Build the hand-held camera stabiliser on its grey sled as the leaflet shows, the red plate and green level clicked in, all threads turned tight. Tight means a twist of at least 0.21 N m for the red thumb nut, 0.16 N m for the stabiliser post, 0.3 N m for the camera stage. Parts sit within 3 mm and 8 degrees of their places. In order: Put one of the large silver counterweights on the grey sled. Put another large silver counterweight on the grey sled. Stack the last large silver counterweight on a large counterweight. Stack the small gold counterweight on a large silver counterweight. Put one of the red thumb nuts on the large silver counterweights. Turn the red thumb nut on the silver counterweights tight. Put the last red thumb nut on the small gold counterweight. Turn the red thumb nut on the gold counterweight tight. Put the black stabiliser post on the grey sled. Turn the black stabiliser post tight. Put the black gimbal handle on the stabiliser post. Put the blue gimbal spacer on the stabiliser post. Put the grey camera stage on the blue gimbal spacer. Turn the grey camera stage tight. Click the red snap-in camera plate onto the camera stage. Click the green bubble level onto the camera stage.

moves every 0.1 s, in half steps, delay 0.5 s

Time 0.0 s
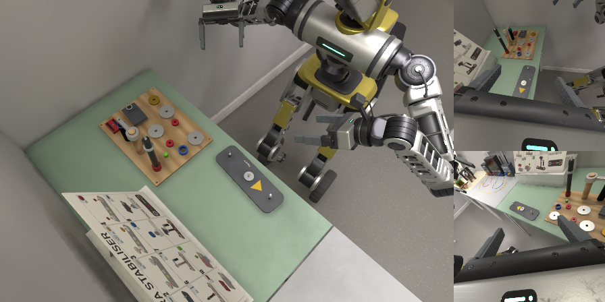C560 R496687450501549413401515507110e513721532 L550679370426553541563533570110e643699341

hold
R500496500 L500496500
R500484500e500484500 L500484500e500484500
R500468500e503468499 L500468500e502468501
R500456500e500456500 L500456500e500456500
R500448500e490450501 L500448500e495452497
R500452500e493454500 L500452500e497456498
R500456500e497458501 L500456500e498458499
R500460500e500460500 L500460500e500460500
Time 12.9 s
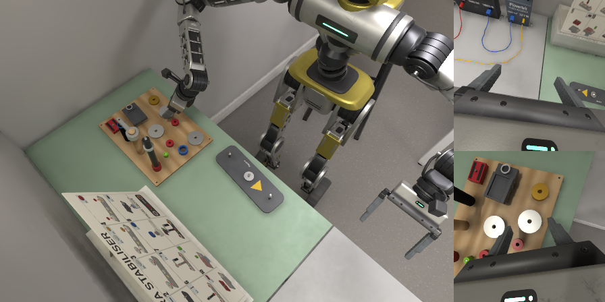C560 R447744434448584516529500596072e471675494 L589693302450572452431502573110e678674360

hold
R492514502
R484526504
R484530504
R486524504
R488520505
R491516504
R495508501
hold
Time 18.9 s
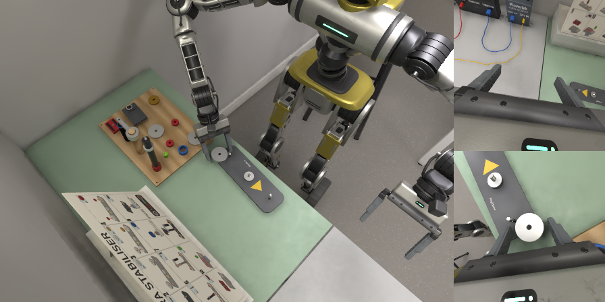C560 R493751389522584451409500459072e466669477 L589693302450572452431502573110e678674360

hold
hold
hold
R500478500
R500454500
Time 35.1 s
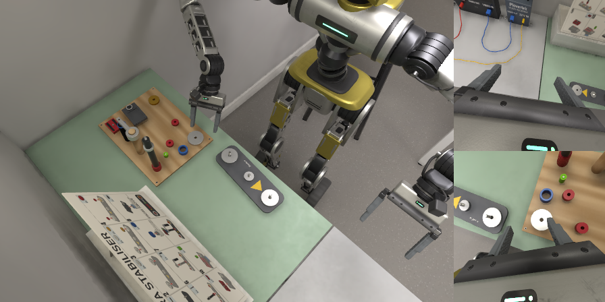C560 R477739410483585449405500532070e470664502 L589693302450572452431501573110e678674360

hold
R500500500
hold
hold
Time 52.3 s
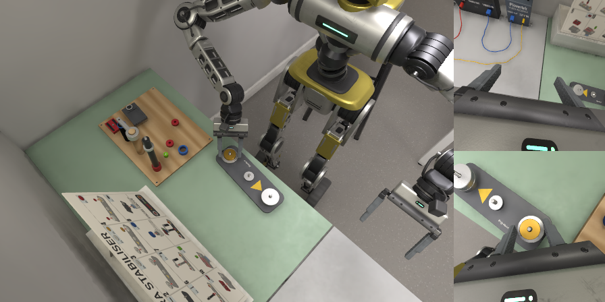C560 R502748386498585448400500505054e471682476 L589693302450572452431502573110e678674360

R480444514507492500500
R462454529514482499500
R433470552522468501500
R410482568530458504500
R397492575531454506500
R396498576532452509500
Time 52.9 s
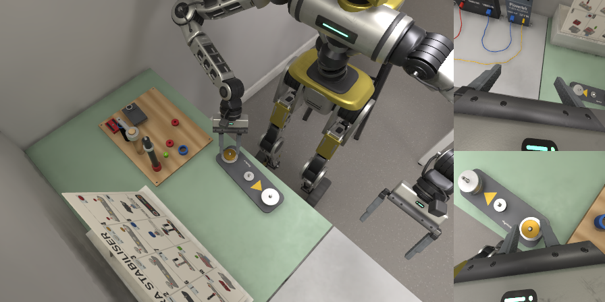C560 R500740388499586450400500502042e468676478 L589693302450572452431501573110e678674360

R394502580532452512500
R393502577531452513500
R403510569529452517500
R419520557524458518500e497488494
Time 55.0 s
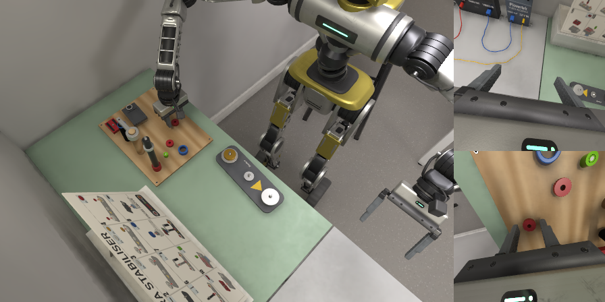C560 R453750422500600500426500433042e466664486 L589693302450572452431502573110e678674360

hold
hold
R500500500500500500491
hold
R500500500500500500491
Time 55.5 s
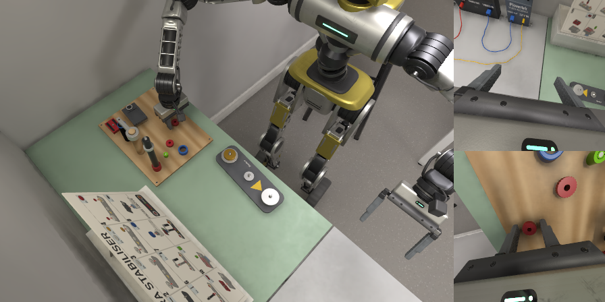C560 R453752422500600500426500433042e466664486 L589693302450572452431502573110e678674360

hold
hold
hold
hold
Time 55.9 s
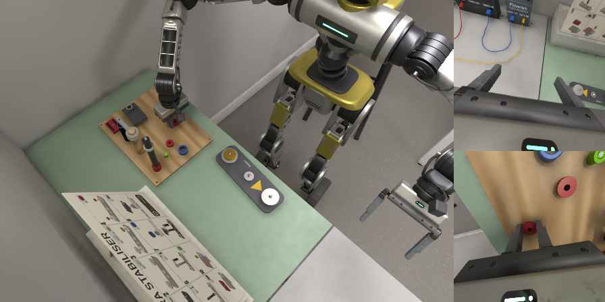C560 R453752422500600500426500433027e466664486 L589693302450572452431502573110e678674360

R506472494
R512446486500496500500
R533444466500472500500
R558460443501444498500
R578474420500428500500e493498436
R588484410500424500500e496502415
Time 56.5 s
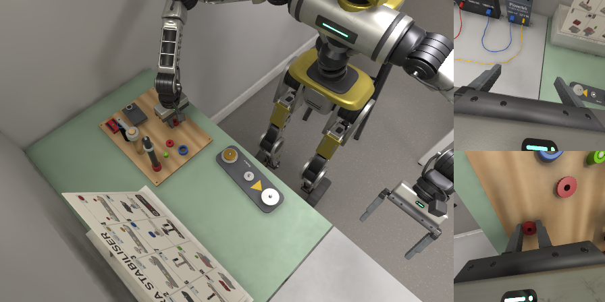C560 R453750422500600500426500433026e466664486 L589693302450572452431502573110e678674360

R592490408500424500500e503506403
R592492408500424500500
R591492409500422500500
R591492409500422500500
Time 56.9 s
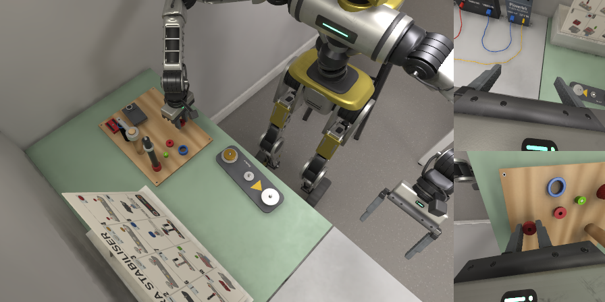C560 R465741410500600500454500411026e464662479 L589693302450572452431502573110e678674360

R589492408498424499500
R589492408498424499500
R591492409500422500500
R591492409500422500500
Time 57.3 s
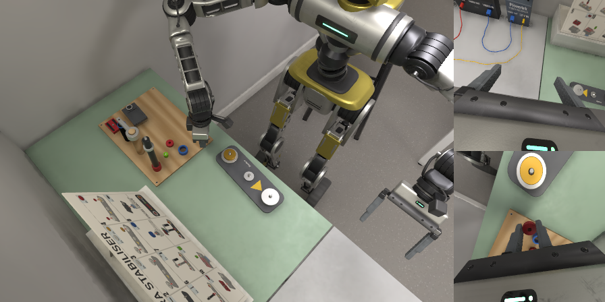C560 R485739390500600500510500401026e466663457 L589693302450572451431502573110e678674360

R592492408498424499500
R590494407498424499500
R586502414498424499500
R576510424497430501500
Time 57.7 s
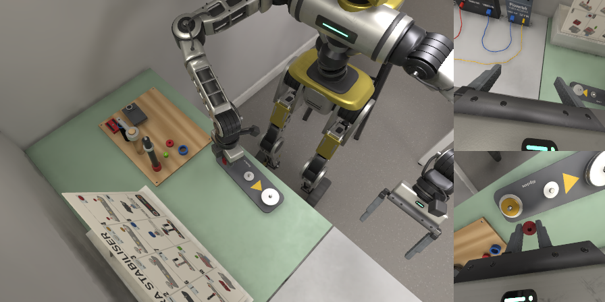C560 R504737370500600500563500423026e476664434 L589693302450572452431502573110e678674360

R554518446497458501500
R531522470
R513522485500498500500
R507516492
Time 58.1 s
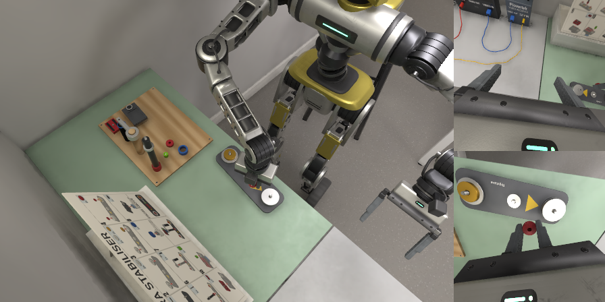C560 R524736351501600501595500470026e495665415 L589693302450572452431502573110e678674360

hold
R500502500
R498502499
hold
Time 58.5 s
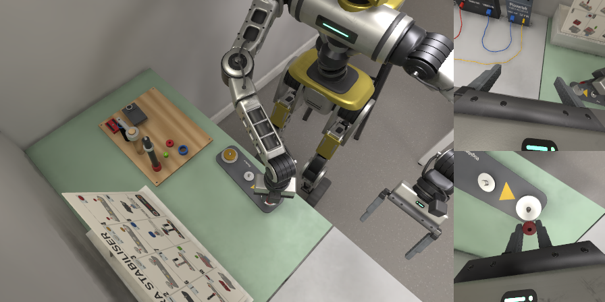C560 R532740343500600500599500488026e508668408 L589693302450572452431502573110e678674360

R500500500
hold
hold
hold
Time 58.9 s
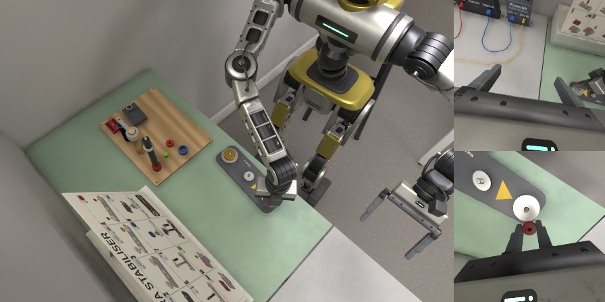C560 R532741342500600500599500488026e509668408 L589693302450572452431502573110e678674360

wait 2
R503502515
R504504530
R503506532
R502504524
R502502517
R501502510
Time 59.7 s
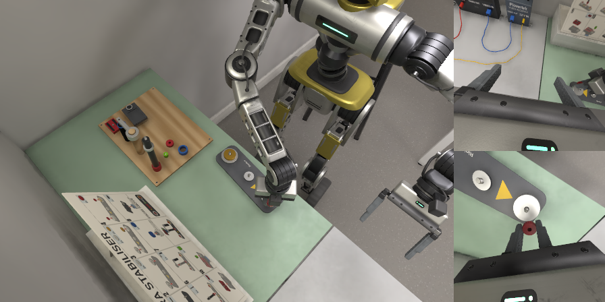C560 R533741342500600500599500488026e507668408 L589693302450572452431501573110e678674360

R501502505
hold
R500506500
R500512500
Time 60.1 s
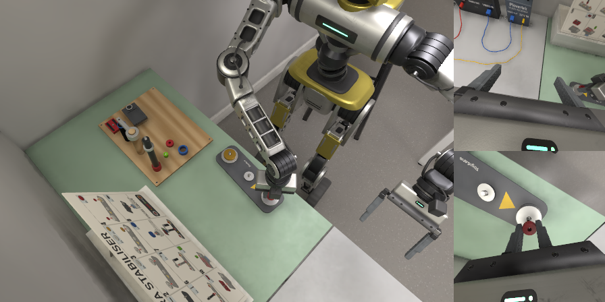C560 R533742348500600500599500488026e502668411 L589693302450572452431501573110e678674360

R500510500
hold
hold
R500508500
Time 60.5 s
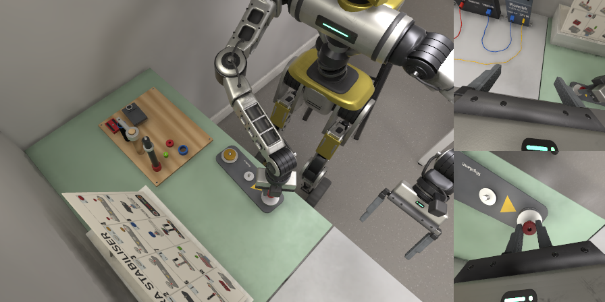C560 R533743349500600500599500488026e502669411 L589693302450572452431501573110e678674360

R500514500
hold
R500502500
hold
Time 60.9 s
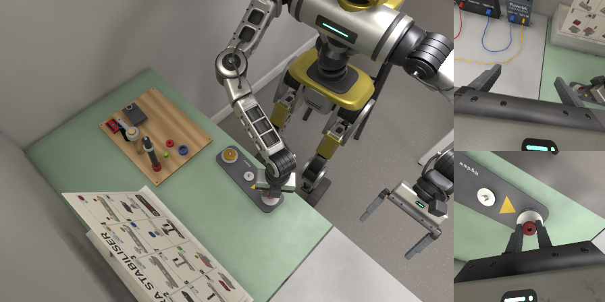C560 R533744349500600500599500488026e502669411 L589693302450572452431502573110e678674360

hold
R500502500500546500500
R501502498500592500500
R501502498500610500500
R501502498500610500500
R501502498500610500500
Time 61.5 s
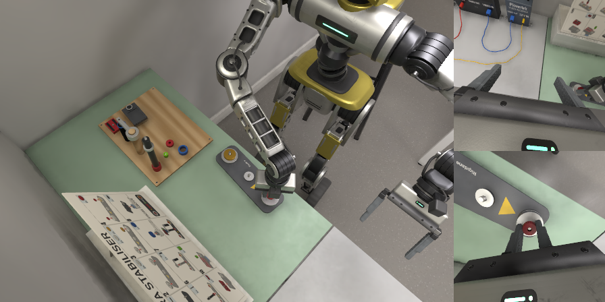C560 R533746350500600500599500488026e503670411 L589693302450572452431502573110e678674360

R500502500500612500500
R500502500500612500500
R498502499500610500500
R498502499500610500500
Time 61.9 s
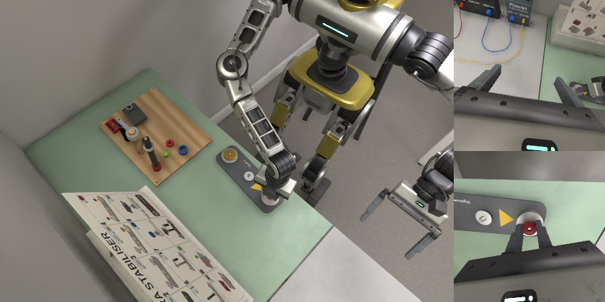C560 R534746349500600500572500431026e503671412 L589693302450572452431502573110e678674360

R498502499500612500500
R498502499500612500500
R500502500500612500500
R499502502500610500500
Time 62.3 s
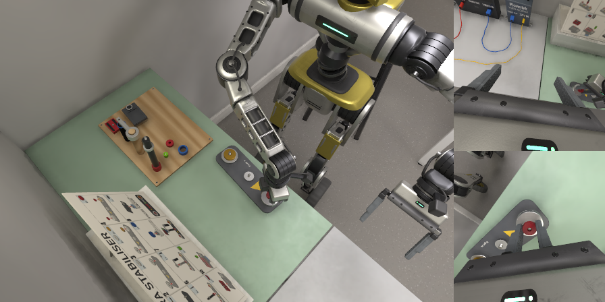C560 R534746349500600500498500400026e503673412 L589693302450572452431501573110e678674360

R499502502500610500500
R499502502500612500500
R499500502500612500500
R499500502500610500500
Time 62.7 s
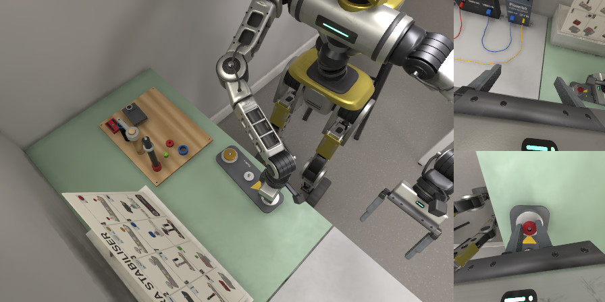C560 R534746349500600500425500434026e503674412 L589693302450572452431502573110e678674360

R499500502500610500500
R501500503501610498500
R501500503501612498500e505520507
R501500503500612500500
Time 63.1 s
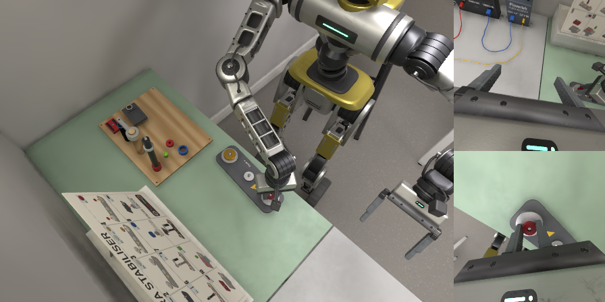C560 R533746349500600499401500511026e504676413 L589693302450572452431501573110e678674360

R501500503500610500500
R502500501500610500500
R502500501500604500500
R502500501498572499500
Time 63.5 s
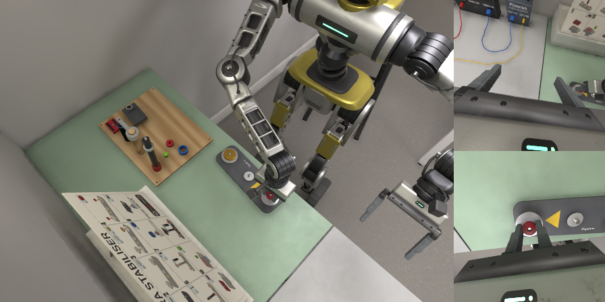C560 R533746349500600500440500580026e504679414 L589693302450572452431501573110e678674360

R502500501500538500500
R502500501500514500500
hold
hold
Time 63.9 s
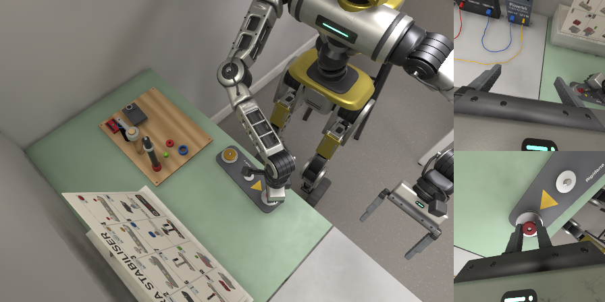C560 R533746349500600500518500598026e505682415 L589693302450572452431502573110e678674360

R502500501500500500513
hold
hold
hold
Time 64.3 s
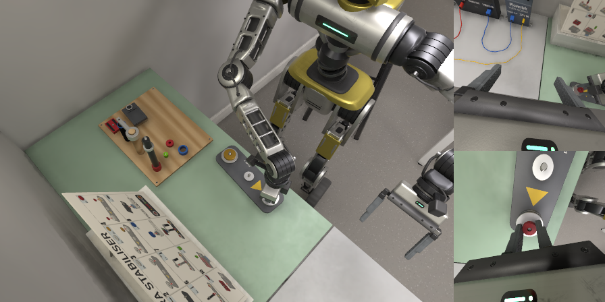C560 R533746349500600500543500590026e506683415 L589693302450572452431502573110e678674360

R498500499500476500500
R498500499500434500500
R498500499500406500500
R500500500500396500500
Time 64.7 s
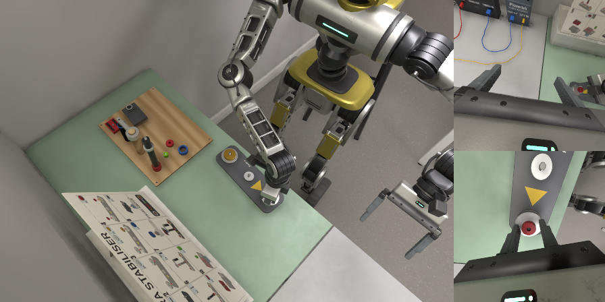C560 R533746350500600500544500590039e506683416 L589693302450572452431501573110e679674360

R500500500500394500500
R500498500500394500500
R500500500500396500500
R500500500500396500500
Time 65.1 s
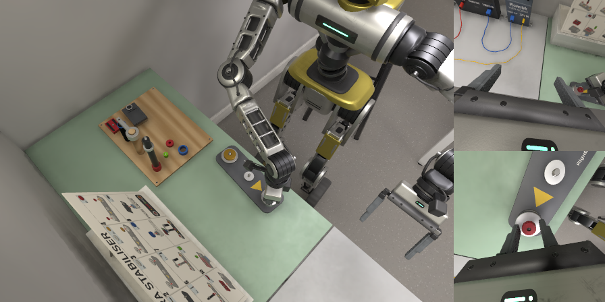C560 R533746349500600500504500600039e505681415 L589693302450572452431502573110e678674360

R500500500500394500500
R500500500501394498500
R500500500500396500500
R500500500500396500500
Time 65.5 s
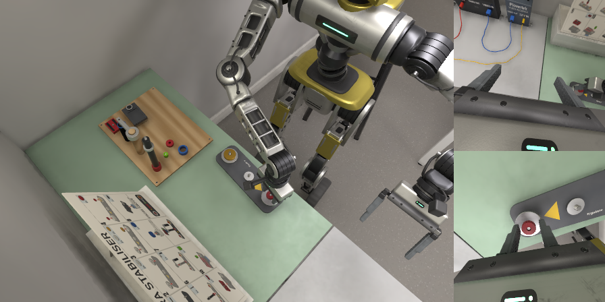C560 R533746349500600500432500573039e504678414 L589693302450572452431502573110e678674360

R500500500500394500500
R501500498500394500500
R500500500500394500500
R500500500500396500500
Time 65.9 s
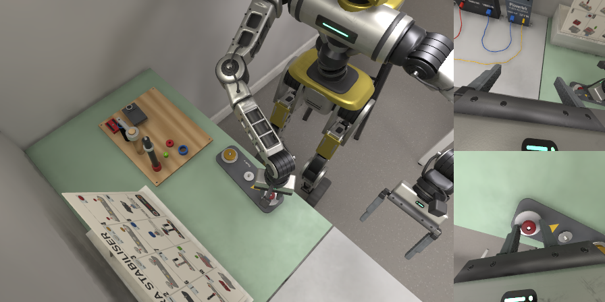C560 R533746349500600500400500503039e503676413 L589693302450572452431502573110e678674360

R500500500500396500500
R500500500500394500500
R500498500500394500500
R500500500500396500500
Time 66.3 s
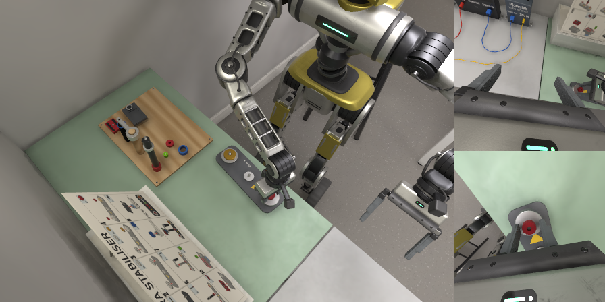C560 R533746349500600500428500431039e503674413 L589693302450572452431502573110e678674360

R500500500500396500500
R500500500500394500500
R500500500502394501500
R500500500502396501500
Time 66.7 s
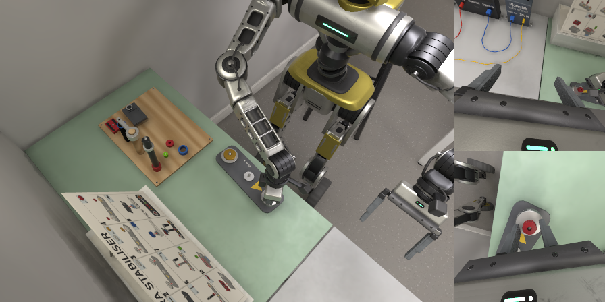C560 R533746349500600499498499400039e503672412 L589693302450572452431502573110e678674360

R500500500500414500500
R503500499500448500500
R503500499500478500491
hold
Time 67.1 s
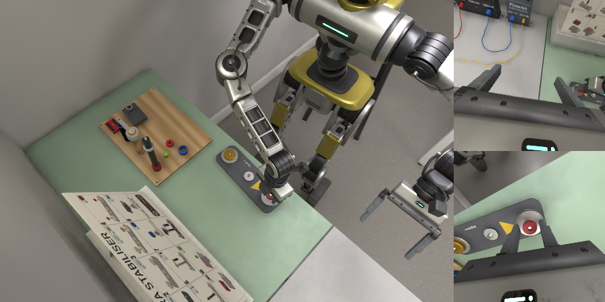C560 R533746349500600500569500428039e503670411 L589693302450572452431502573110e678674360

R500500500500498500500
R497500501500500500491
hold
R500500500500500500491
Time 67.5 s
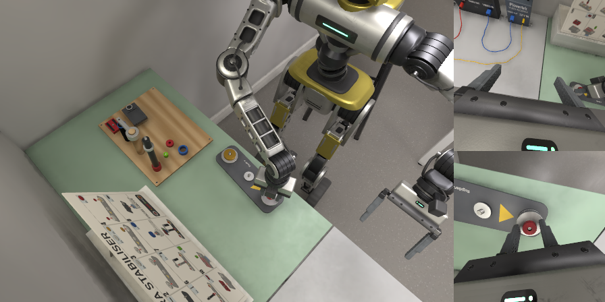C560 R533746349500600500593500464039e503670411 L589693302450572452431502573110e678674360

R500500500500524500500
R500500500500566500500
R500500500500596500500
R500500500500606500500e500514504
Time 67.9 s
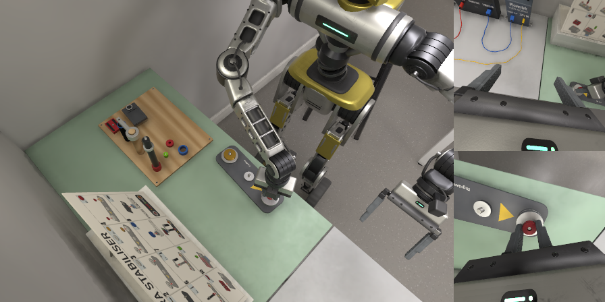C560 R533746349500600500593500464026e503670411 L589693302450572452431501573110e679674360

R500500500500608500500
R500500500500608500500
R500500500500606500500
R500500500500606500500
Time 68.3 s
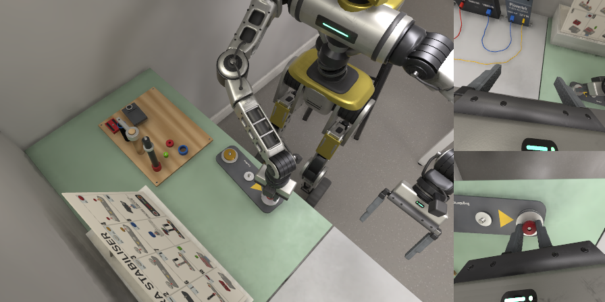C560 R533746349500600500571500429026e503670411 L589693302450572452431501573110e678674360

R500500500498608499500
R499500502498608499500
R499500502500606500500
R499500502500606500500
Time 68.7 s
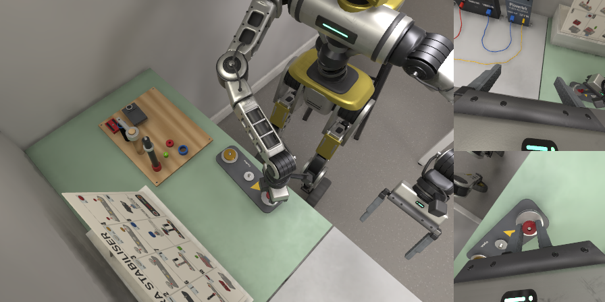C560 R533746349500600500499500400026e503673412 L589693302450572452431501573110e678674360

R499498502500608500500
R499498502500608500500
R499498502500606500500
R499498502500606500500
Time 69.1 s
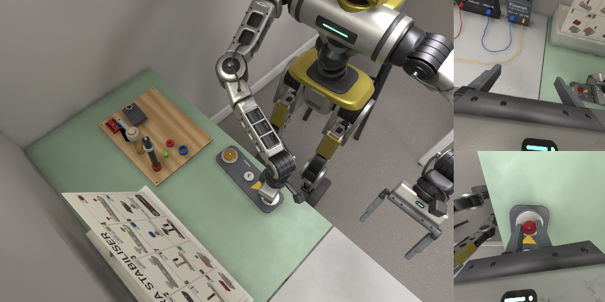C560 R533746349500600500427500431026e503674412 L589693302450572452431501573110e678674360

R499498502500608500500
R499498502500608500500
R500498500500606500500
R502498501500606500500
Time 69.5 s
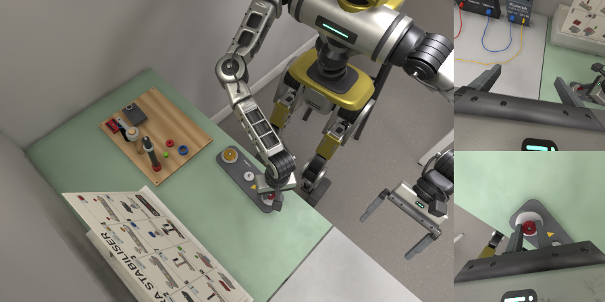C560 R533746349500600500400500504026e503676413 L589693302450572452431501573110e678674360

R502498501500608500500
R502498501500608500500
R502498501500606500500
R500498500500606500500e508518507
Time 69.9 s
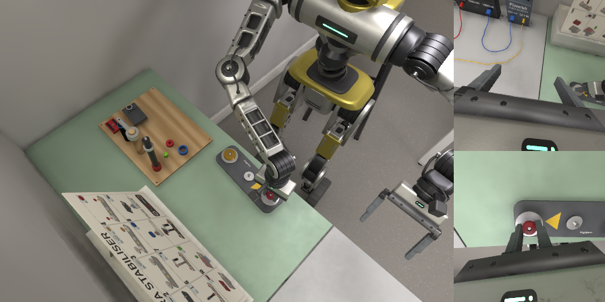C560 R533746349500600500433500575026e504678414 L589693302450572452431501573110e678674360

R500498500500588500500
R500498500500552500500
R500498500500522500500
R500498500500508500500
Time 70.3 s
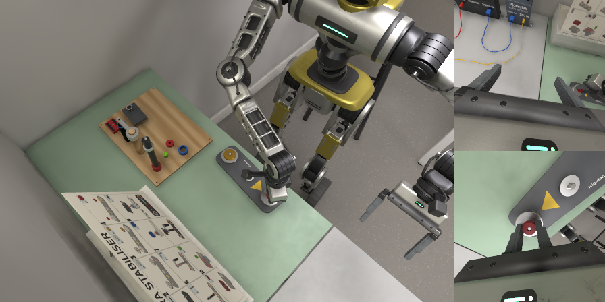C560 R533746349500600500507500600026e505681415 L589693302450572452431501573110e678674360

hold
hold
hold
hold
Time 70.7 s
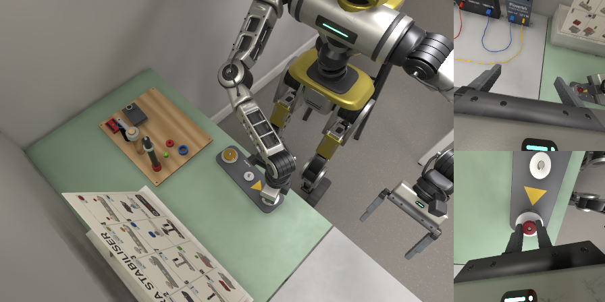C560 R533746349500600500549500587026e506683415 L589693302450572452431502573110e678674360

R500496500
hold
hold
R500496500500500500513
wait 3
R500500500500476500500
R500500500500434500500
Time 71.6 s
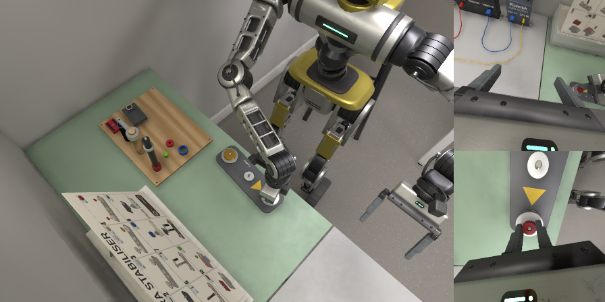C560 R533746349500600500550500587029e506683415 L589693302450572452431501573110e678674360

R500500500500404500500
R499502502500394500500
R499500502500392500500
R500500500500392500500
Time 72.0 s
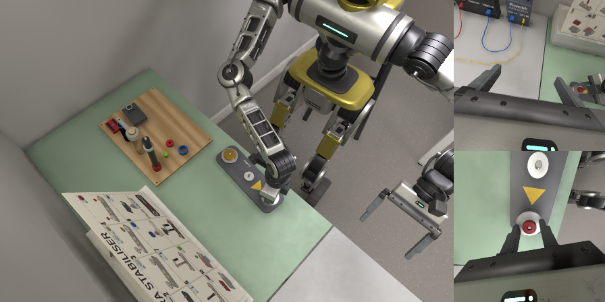C560 R533746349500600500548500588039e505682415 L589693302450572452431502573110e678674360

R500500500500394500500
R500500500500394500500
R500500500500392500500
R500500500500392500500
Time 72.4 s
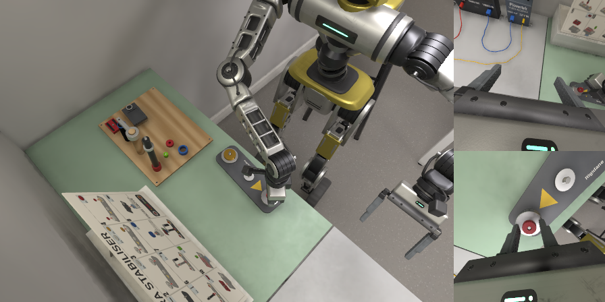C560 R533746349500600500480500598039e504680415 L589693302450572452431502573110e678674360

R501498498500394500500
R500500500500394500500
R502500501500392500500
R500500500500392500500
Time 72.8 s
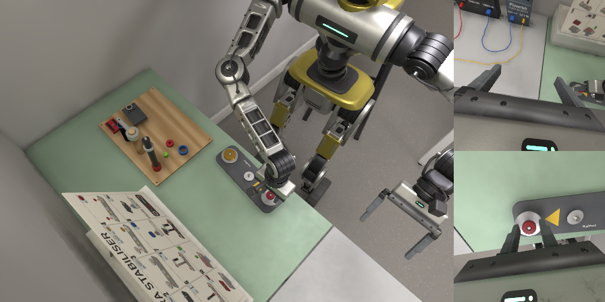C560 R533746349500600500416500554039e503677414 L589693302450572452431502573110e678674360

R500500500500394500500
R500500500500394500500
R500500500500394500500
R500500500500392500500
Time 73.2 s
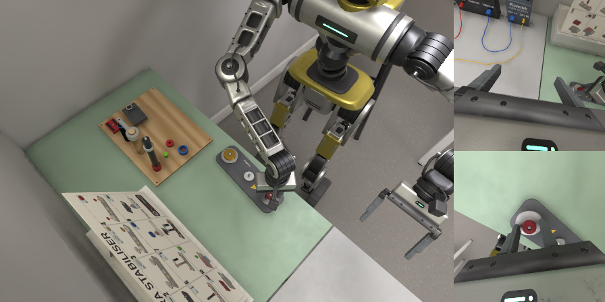C560 R533746349500600500403500477039e503675413 L589693302450572452431502573110e678674360

R500500500500392500500
R500500500500394500500
R500500500500394500500
R500498500500392500500
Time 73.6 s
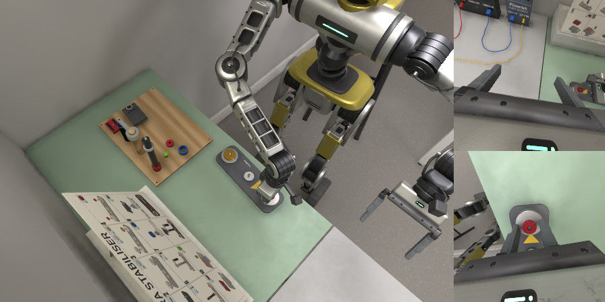C560 R533746349500600500449500414039e503673412 L589693302450572452431502573110e678674360

R500500500500392500500
R500500500500394500500
R500500500500414500500
R500502500500448500500
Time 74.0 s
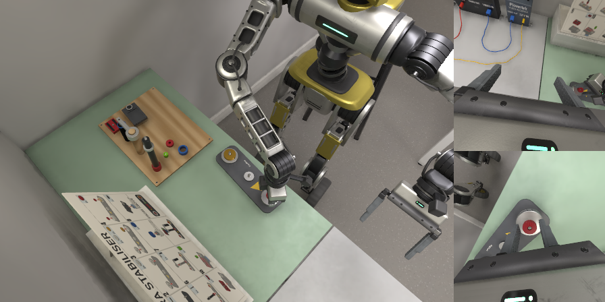C560 R533746349500600500526500403039e503671412 L589693302450572452431502573110e678674360

R500502500500476500491
hold
hold
R500500500500500500491
